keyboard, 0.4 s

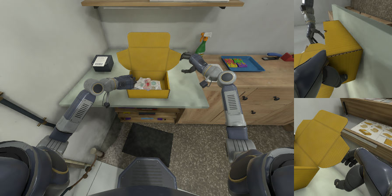R 204 373 523, -47 64 60, -39 -77 51, 52, tips 15 14 124, 21 80 125, 4 80 125, -13 81 122, -27 80 112. L -105 461 467, 6 57 82, -100 2 6, 3, tips 12 -36 124, 22 -54 125, 4 -55 125, -13 -55 122, -28 -52 109. Base. Camera 506, 0 80 60, 100 0 0

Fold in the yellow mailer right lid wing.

R> a28 f1 s50 e12 L> x3
